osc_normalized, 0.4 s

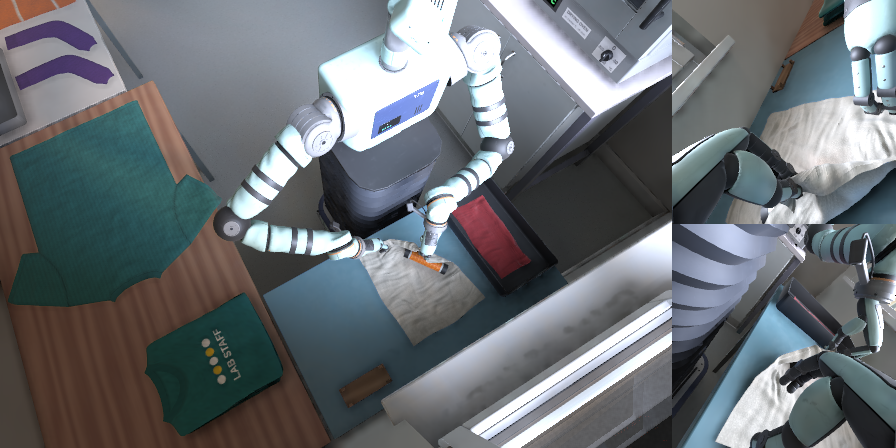R 284 -207 53, 0 0 -100, 30 95 0, 57, tips 13 5 104, 17 75 106, 3 75 105. L 376 -76 78, 0 1 -100, -79 61 0, 0, tips 12 -31 105, 18 -39 105, 4 -37 105. Base. Camera 542 -439 1258, -30 14 -94, 50 86 -3

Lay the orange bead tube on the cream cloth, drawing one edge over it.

[-0.033, -0.013, -0.025, 0.004, 0.002, -0.082, -0.44, 0.000, 0.000, 0.000, 0.000, 0.000, 0.000, 0.000, 0.000, 0.000, 0.148, -0.154, -0.202, 0.005, 0.005, -0.358, 1.00, 0.000, 0.000, 0.000, 0.000, 0.000, 0.000, 0.000, 0.000, 0.000, 0.000, 0.000, 0.000]
